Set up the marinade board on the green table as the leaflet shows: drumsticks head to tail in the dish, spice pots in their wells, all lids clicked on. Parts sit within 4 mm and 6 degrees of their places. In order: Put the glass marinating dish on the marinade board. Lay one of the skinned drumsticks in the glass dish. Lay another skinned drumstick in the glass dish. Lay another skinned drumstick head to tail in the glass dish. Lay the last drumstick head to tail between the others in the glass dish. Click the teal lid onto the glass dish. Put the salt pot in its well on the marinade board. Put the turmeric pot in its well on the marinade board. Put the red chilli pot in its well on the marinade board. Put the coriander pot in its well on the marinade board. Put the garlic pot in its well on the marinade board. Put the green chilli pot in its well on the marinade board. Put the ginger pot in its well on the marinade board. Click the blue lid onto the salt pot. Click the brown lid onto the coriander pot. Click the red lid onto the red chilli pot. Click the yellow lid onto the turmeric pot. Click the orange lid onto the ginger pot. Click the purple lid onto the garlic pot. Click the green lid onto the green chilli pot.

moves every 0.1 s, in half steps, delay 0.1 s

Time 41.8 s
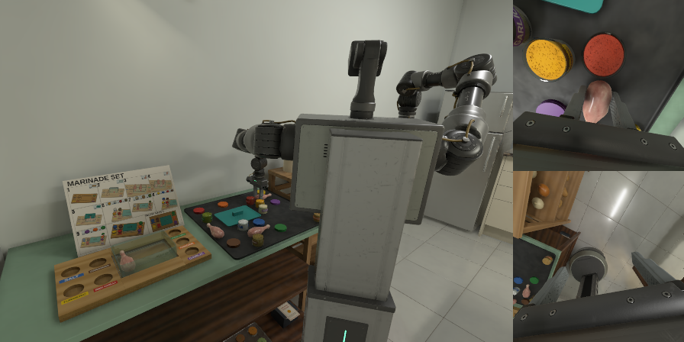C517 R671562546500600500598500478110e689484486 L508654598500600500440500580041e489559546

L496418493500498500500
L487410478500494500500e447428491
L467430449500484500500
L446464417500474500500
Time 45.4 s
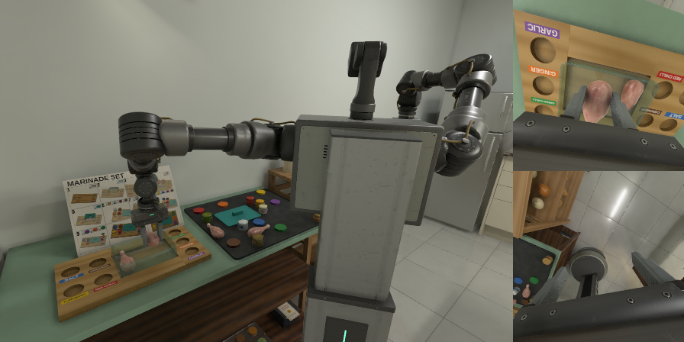C517 R671562546500600500598500478110e688485486 L412635453500600500422500438041e433531407

hold
L498520501
L495540503
L495558503
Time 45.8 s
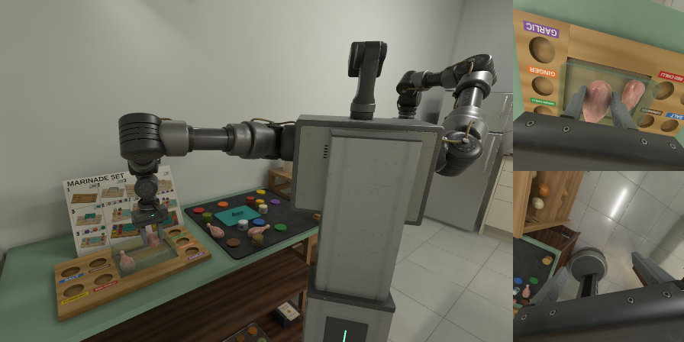C517 R671562546500600500598500478110e688485486 L411637453500600500422500438041e432532407

L498560501
L500554500
L502542500
L502530500
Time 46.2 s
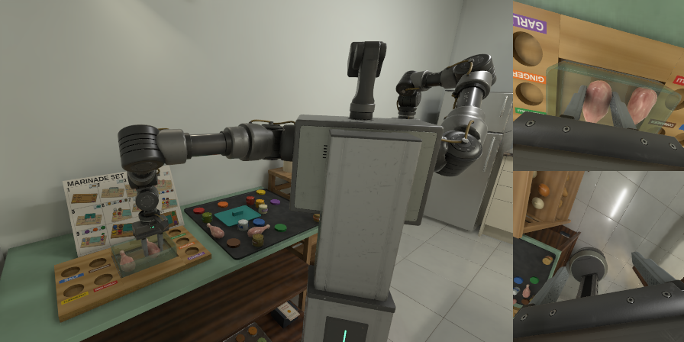C517 R671562546500600500598500478110e688485486 L411648453500600500422500438041e430540409

L502524500
L500516500
hold
hold
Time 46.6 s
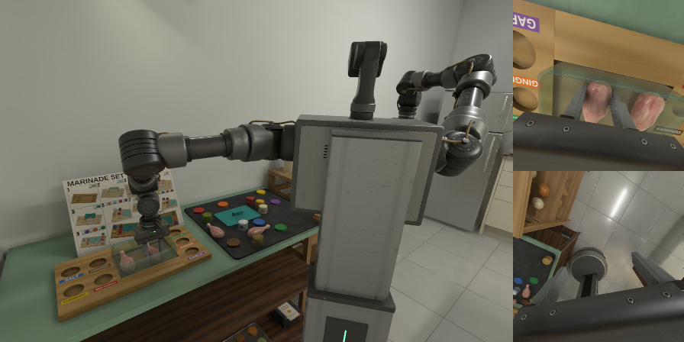C517 R671562546500600500598500478110e688485486 L411652454500600500422500438041e430543410

hold
L499504498500500500510
L499504498500500500506
hold
hold
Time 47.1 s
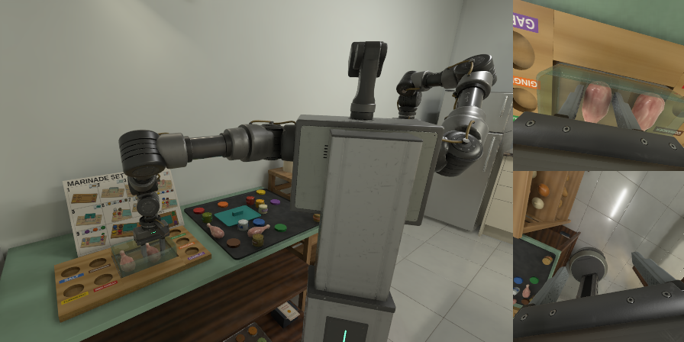C517 R671562546500600500598500478110e688485486 L411652453500600500422500438048e430543410

L500494500
L502470500
L503442503
L510420509500504500500e506446491
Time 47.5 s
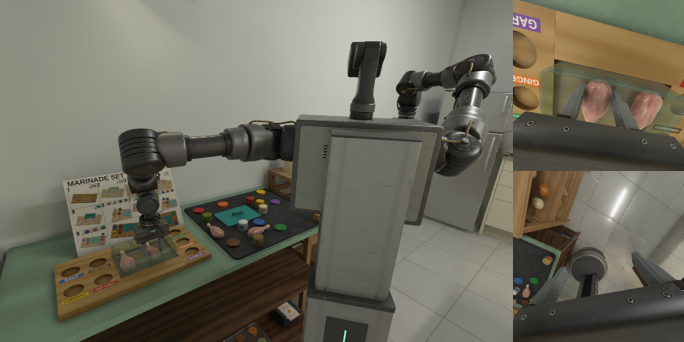C517 R671562546500600500598500478110e688485486 L411649453500600500422500438047e430542410

L524416522500510500500e505446497
L547440544500520500500e494464515
L571474566500532500490e483490535
L585494582500538500500e472506559
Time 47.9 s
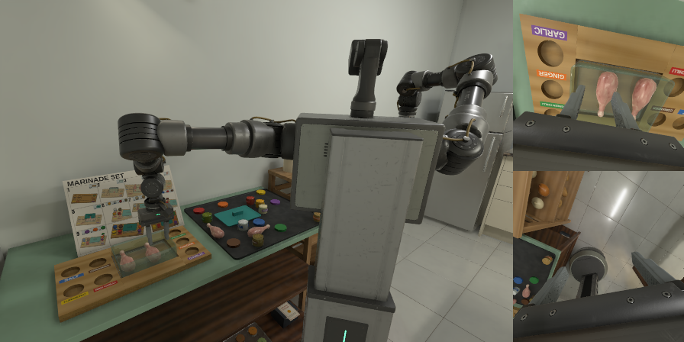C517 R671562546500600500598500478110e689484486 L417636459500600500417500445047e431533409

L589502585498540500500e465516576
L589500585500538498500
L589502583500538498500
L589502583500538498500
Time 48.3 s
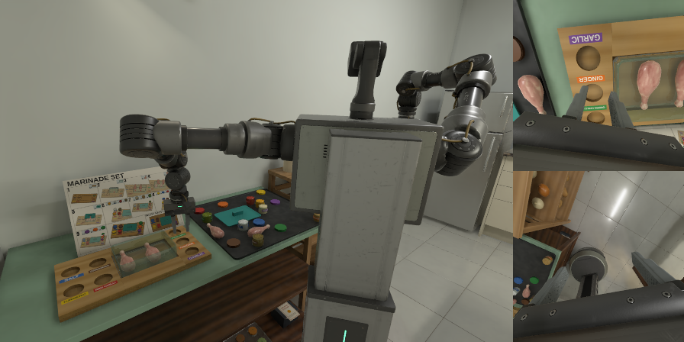C517 R671562546500600500598500478110e688484486 L433636475500600500405500468037e425534422

L587502582500538500500
L589502585500538500500
L587502582500538500500
L589502583500540500500
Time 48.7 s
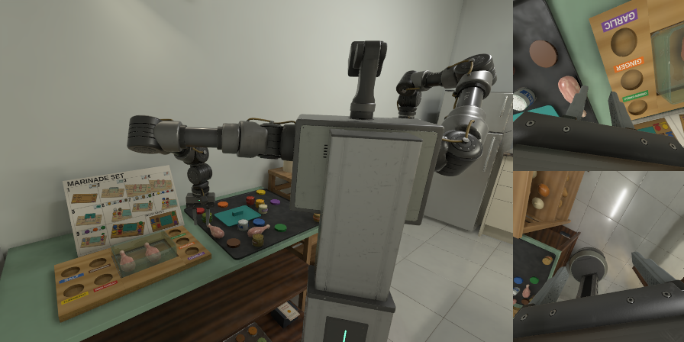C517 R671562546500600500598500478110e688484486 L450636491499600500400499492037e419537445

L590500581500540500500
L592500579500538500500
L595502576500538498500
L596502572500538500500e547526649
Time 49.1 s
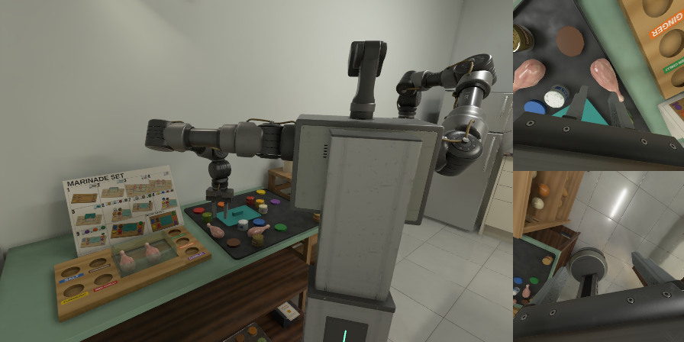C517 R671562546500600500598500478110e688484486 L467636507499600500402499518037e420543474

L599502569500540500500e556518645
L602500565500540500500
L603502558500540500500e578508632
L609502553500538500500e590494630
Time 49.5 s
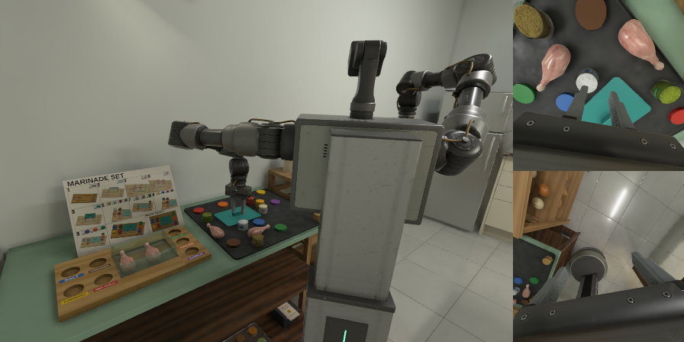C517 R671562546500600500598500478110e689484486 L486637520500600500410500544037e430547502

L610502549500538500500e602486623
L612500541500538500500e612476615
L615500536500540500500e621480603
L617500528500540500500e622486591
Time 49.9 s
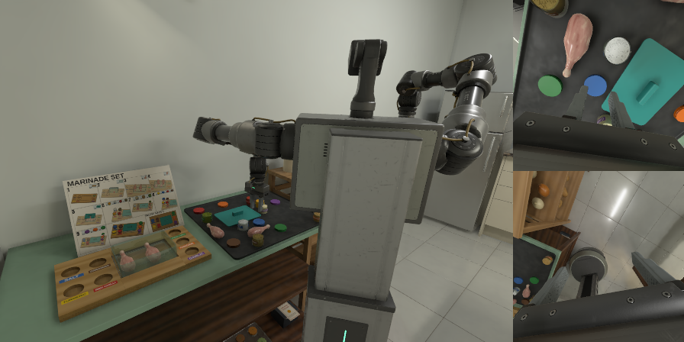C517 R671562546500600500598500478110e689484486 L507637529499600500424500565037e449545526

L620500522500538498500e620492576
L621502510500536498500
L620502504500536500500
L620500496500534500500
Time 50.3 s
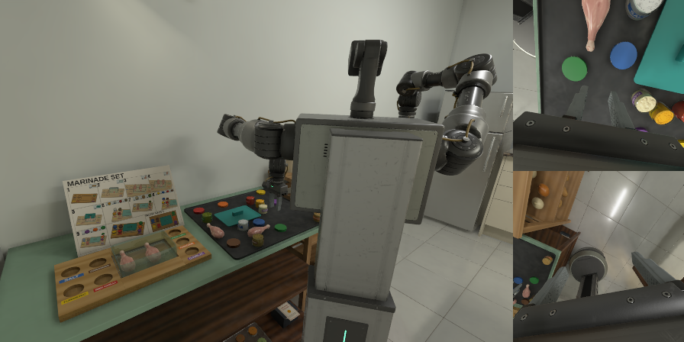C517 R671562546500600500598500478110e689484486 L530638533500600500442500582037e473543542

L615502490500532500500e627494536
L597500488500526498500e614482523
L573500489500520498500e587478516
L539500491e546490507
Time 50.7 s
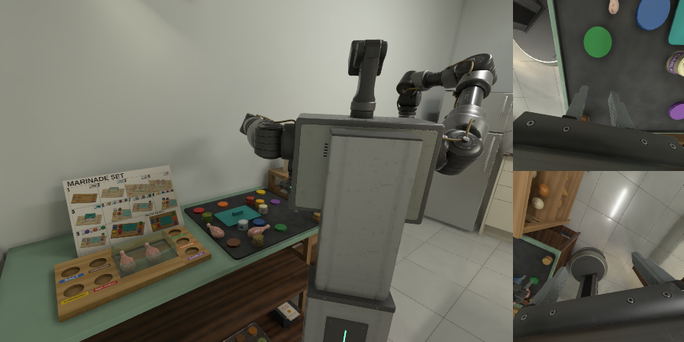C517 R672562546500600500598500478110e689484486 L551638531500600500460500592037e498542549

L515500497500504500500e518500502
L500500500
L498500500
hold
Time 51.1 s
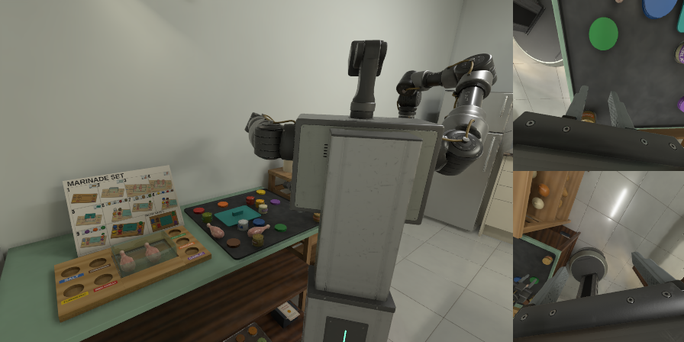C517 R671562546500600500598500478110e689484486 L554638531500600500463500593037e504541550

B500500503
B500500513
B500500528
B500500544
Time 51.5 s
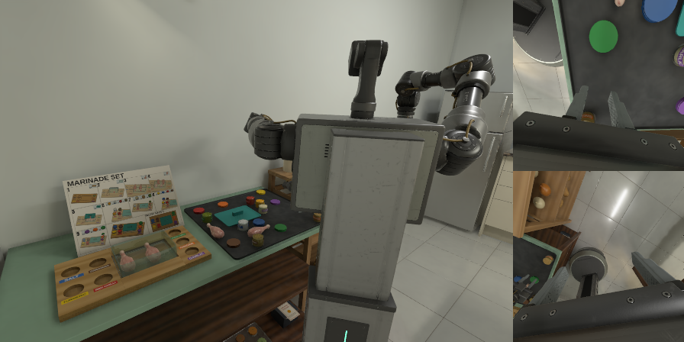C517 R669562548500600500598500481110e688484487 L552638530499600500461500592037e503541549

R493498503 L494500501 B500500556
R493498503 B500500566
R496500501 B500500573
R498500500 B500500577
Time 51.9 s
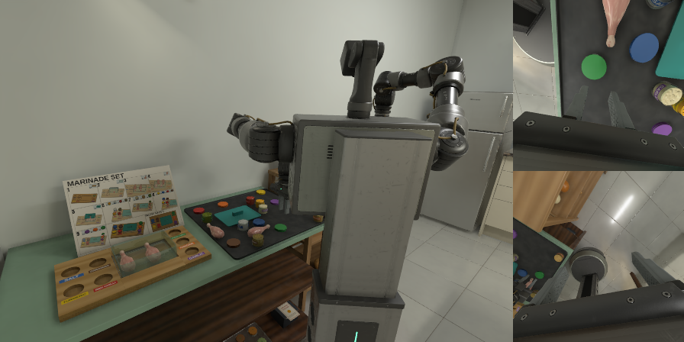C517 R647562563500600500600500497110e677484504 L534638525500600500446500584037e485541537

B500500576
B500500574
B500500568
B500500559
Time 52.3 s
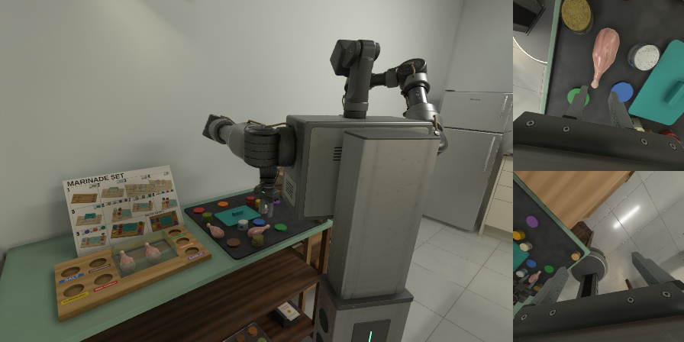C517 R615562575500600500598500519110e657484525 L513638514500600500429500571037e462541515

B500500548
R504500499 B500500534
B500500518
R506500499 L504500501
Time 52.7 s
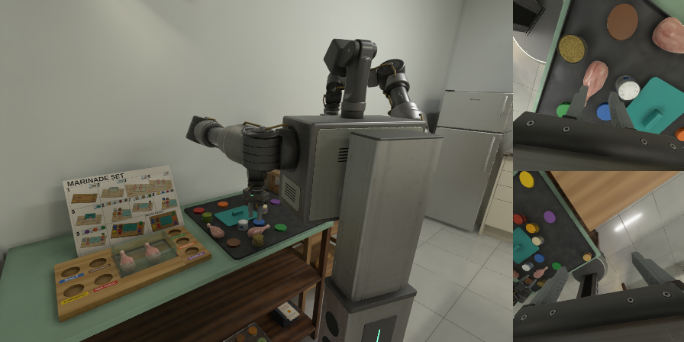C517 R595562579500600500595500531110e642484536 L502638506500600500421500561037e450541499

hold
hold
hold
hold
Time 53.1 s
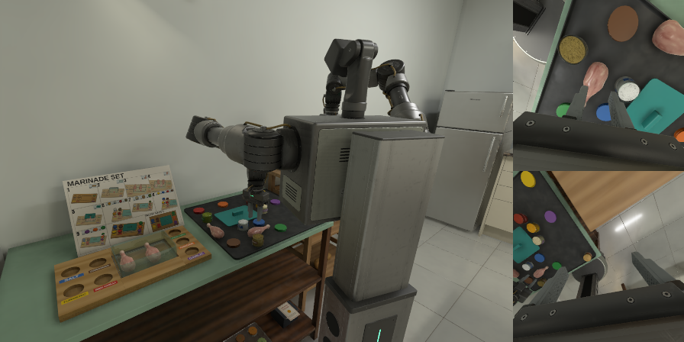C517 R596562579500600500595500531110e641484536 L503638506500600500421500561037e450541497

L518504510500508500500
L540506524500516500500
L564510540500524500500
L573514548500526500500
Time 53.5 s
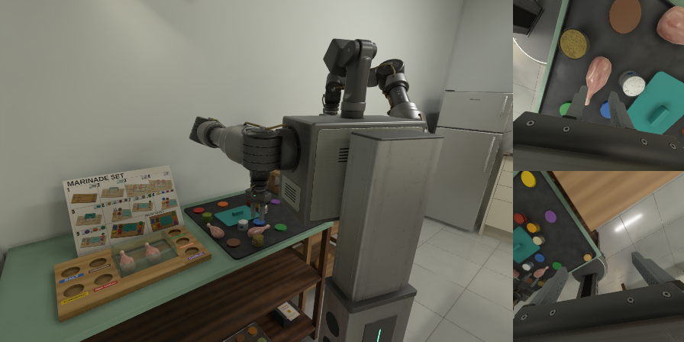C517 R595562579500600500595500531110e641484536 L507639509500600500425500566037e453542500

L564518542500524500500
L544520529500518500500
L521514513
hold
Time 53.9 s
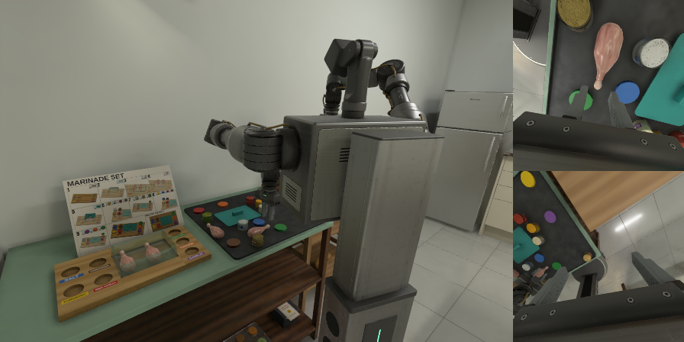C517 R596562579500600500595500531110e641484536 L518642516499600499435500576037e465545507

hold
hold
hold
L500520500
L500540502500502498500
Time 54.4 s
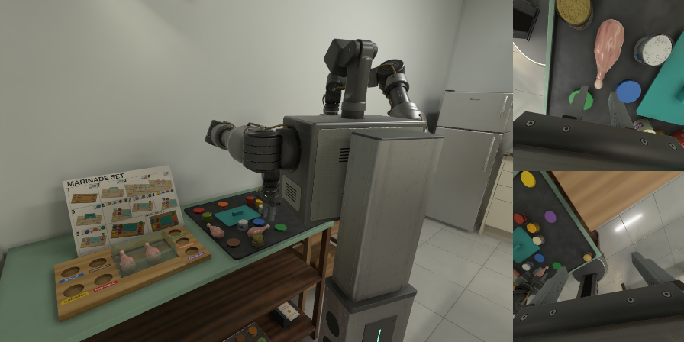C517 R596562579500600500595500531110e641484536 L519642516500600500435500576037e466546507

L500552500e504534499
L500548502
L500542500
L500532500
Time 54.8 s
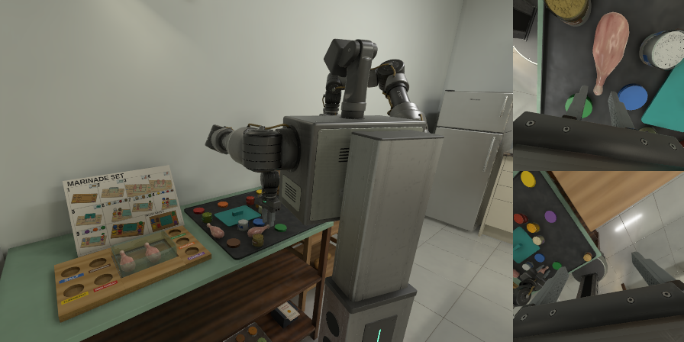C517 R596562579500600500595500531110e641484536 L519651517500600500436501577037e467551507

L500518498
hold
L500500500
L500498500500500500471
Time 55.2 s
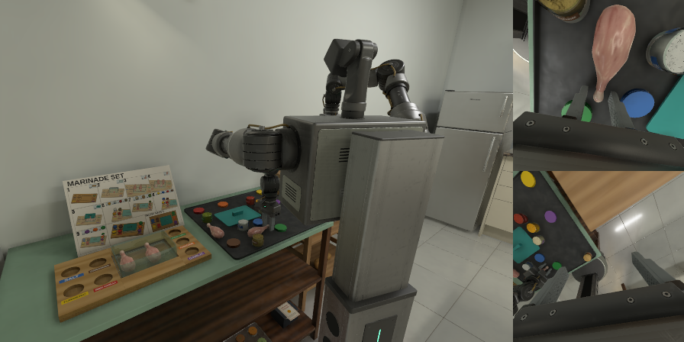C517 R596562579500600500595500531110e641484536 L519655516500600500436500577037e467555506

hold
hold
hold
hold
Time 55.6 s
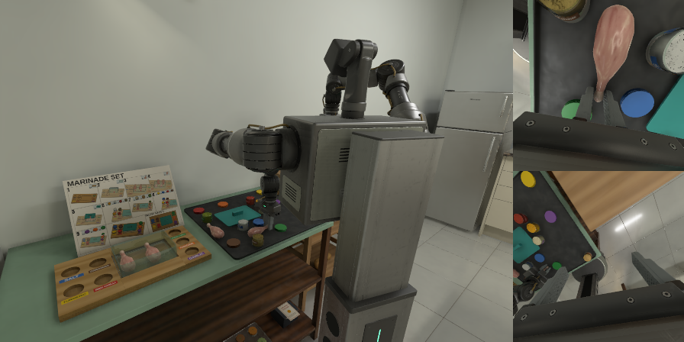C517 R596562579500600500595500531110e641484536 L519655516500600500436500577019e467555506

hold
L500476500
L495450497
L473428485500512500500
L448426467500524500500
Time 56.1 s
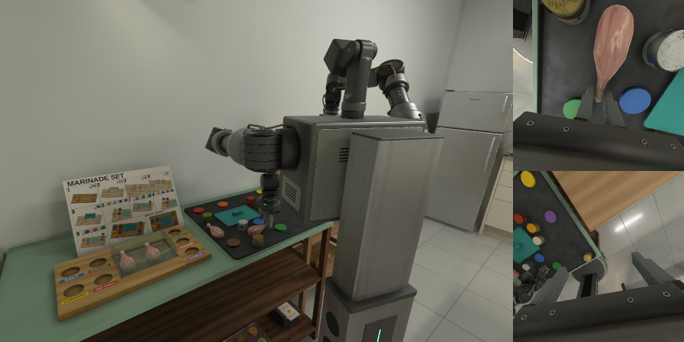C517 R596562579500600500595500531110e641484536 L518651517501600500436500577018e466552506

L427440454500536500500
L416460447500540500500e422456455
L411478444498542501500
L410484446500542502500
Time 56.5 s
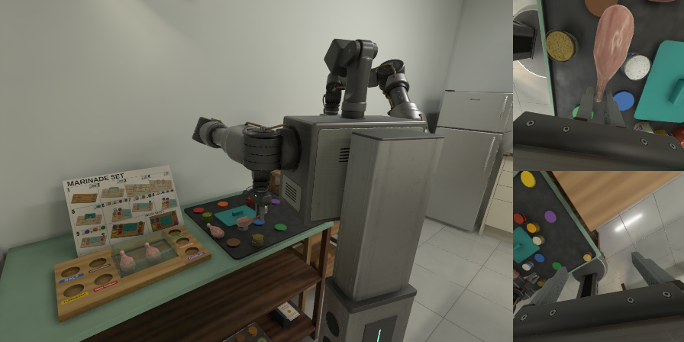C517 R596562579500600500595500531110e641484536 L506639509501600501453500588018e453542500

L410488446500542502500
L412492446500542500500
L413492444498542500500
L411494444498542500500e425488408
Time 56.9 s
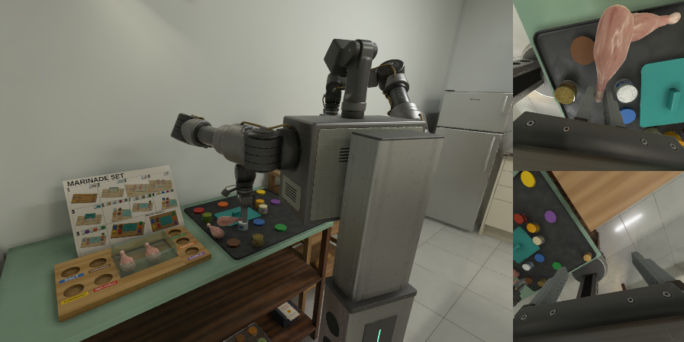C517 R596562579500600500595500531110e641484536 L489637499500600501479500598018e437539486

L410492446500542502500
L410492446500542502500
L413492444500542502500
L412492446500542500500
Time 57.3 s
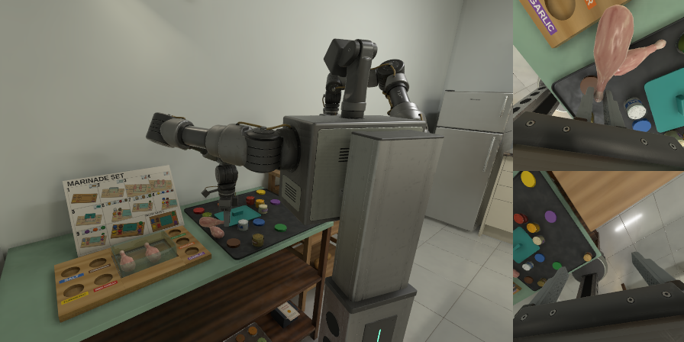C517 R596562579500600500595500531110e641484536 L474636489501600500504500600018e423537467

L410492446500542500500
L410492446500542500500
L411492444500542502500e472500376
L411492444500544502500e481500380
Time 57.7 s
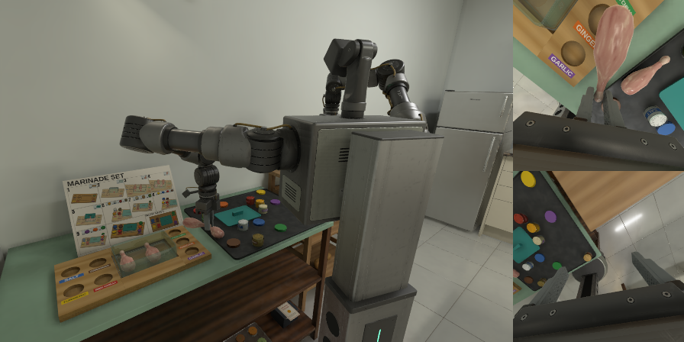C517 R596562579500600500595500531110e641484536 L455634477501600500534500594018e413537443

L413492444500544502500
L412492448501542502500
L410496446500542502500
L412496446500542502500
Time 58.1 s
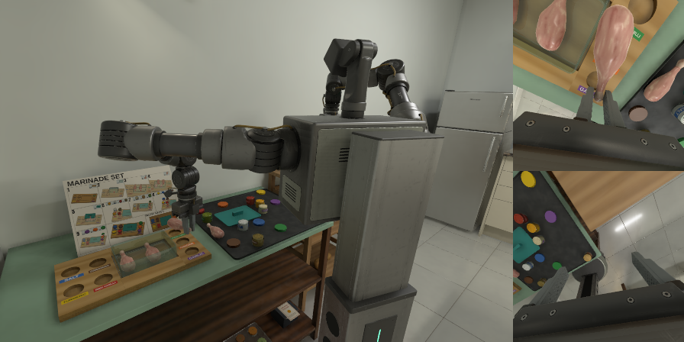C517 R596562579500600500595500531110e641484536 L439633467501600500559500581018e411538420

L429500454500536500500
L446502467500528500500
L471504483
L489502495500506502500
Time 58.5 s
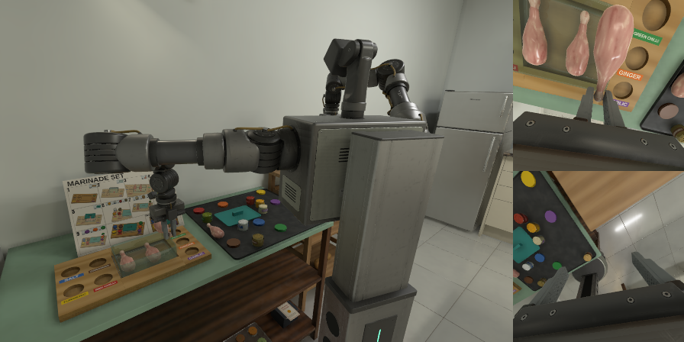C517 R596562579500600500595500531110e641484536 L424633458501600500577499564018e412542403

L498500500
hold
hold
hold
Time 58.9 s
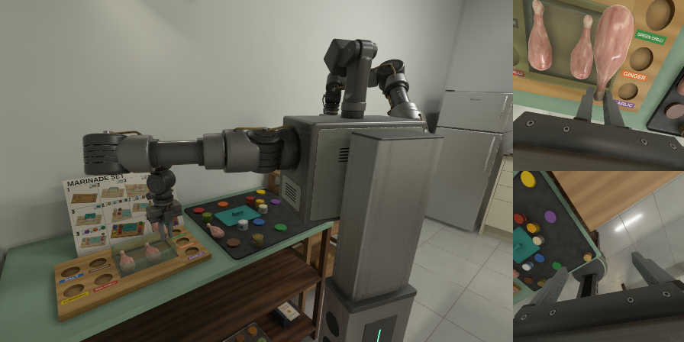C517 R596562579500600500595500531110e641484536 L423633457500600499578500562018e412542403

L500516500
L498534501
L498548500
L500552500502500500500
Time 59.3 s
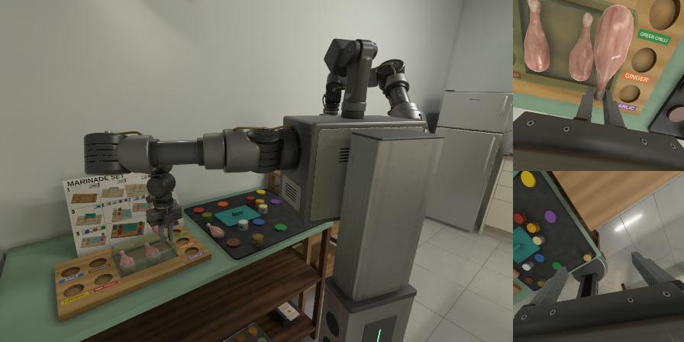C517 R596562579500600500595500531110e641484536 L422637457500600499578500562018e412542404

L500552500
L500550500
L500540500
L502532500
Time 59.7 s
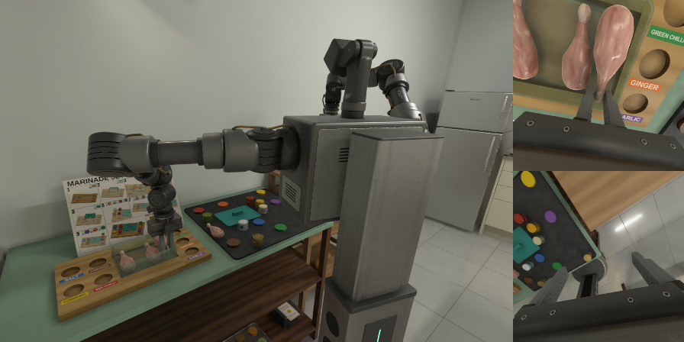C517 R596562579500600500595500531110e641484536 L422647457501600499578500562018e412544407

L500524498e503512507
L500520500e501512504
L500512498
hold
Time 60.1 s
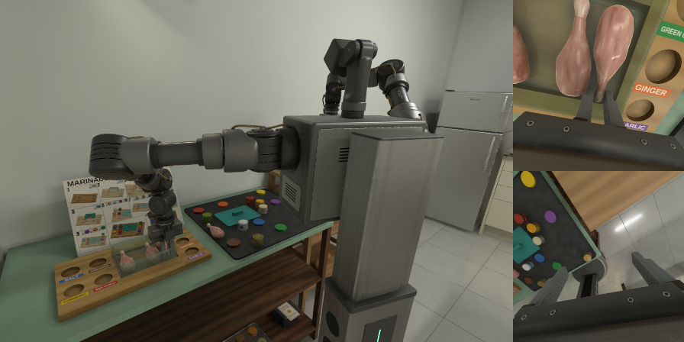C517 R596562579500600500595500531110e641484536 L422652457500600500578500562018e411546410

hold
L500500500500500500510
L500500500500500500504
L500496500
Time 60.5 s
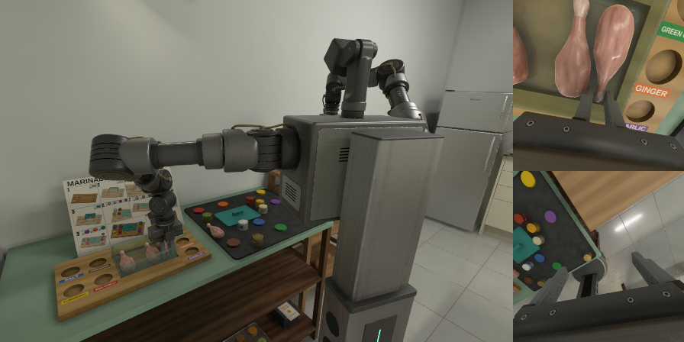C517 R596562579500600500595500531110e641484536 L422653457500600500578500562027e412546410

L502474500
L502446500
L502416500
L505404503
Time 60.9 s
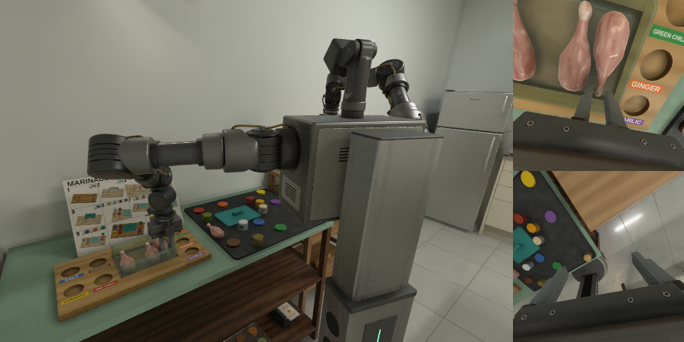C517 R596562579500600500595500531110e641484536 L422646457500600500578500562022e412545407

L528430529
L556468557
L576500578
L581512583498500500540e493496624
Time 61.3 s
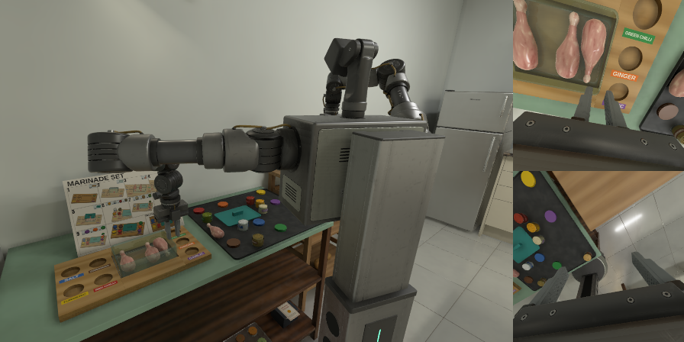C517 R596561579500600500595500531110e641484536 L429635464500600500578500562022e412543409

L581518581e501494632
L582516579e511500628
L580516577e519506626
L580518577e530510626
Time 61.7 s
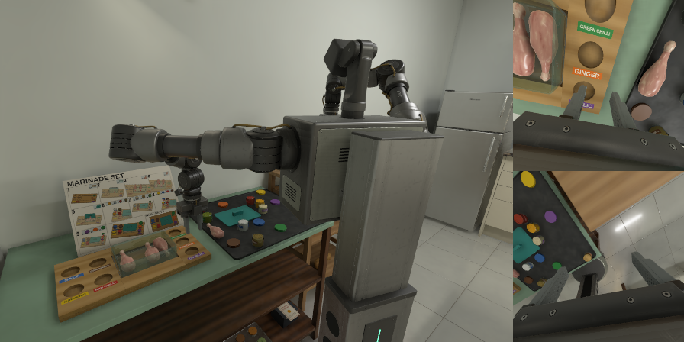C517 R596562579500600500595500531110e641484536 L444638479500600500578500562049e411542433

L580518579
L578516578
L565512565
L549510547
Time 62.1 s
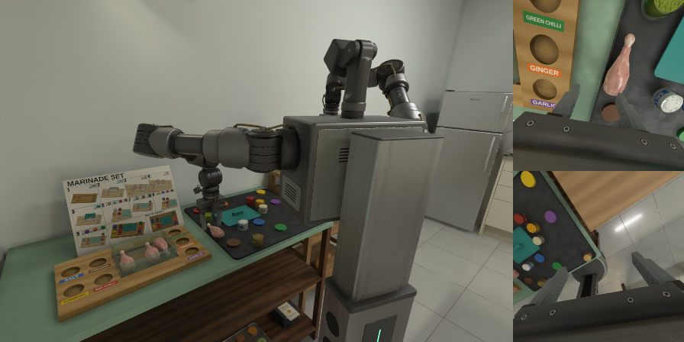C517 R596562579500600500595500531110e641484536 L459641494500600500578500562062e418544457

L527506525
hold
hold
hold
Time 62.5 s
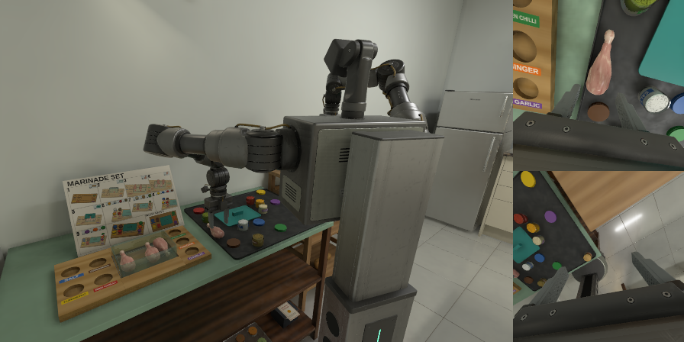C517 R596562579500600500595500531110e641484536 L464642499500600500578500562062e422546466

hold
hold
L499518498
L497536497
L497550497
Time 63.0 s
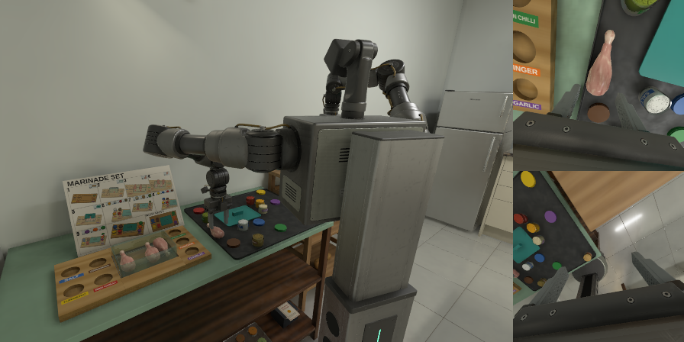C517 R596562579500600500595500531110e641484536 L464644499500600500578500562062e422546465

L498546500
L500540500
L500530500
L502516500502500500500
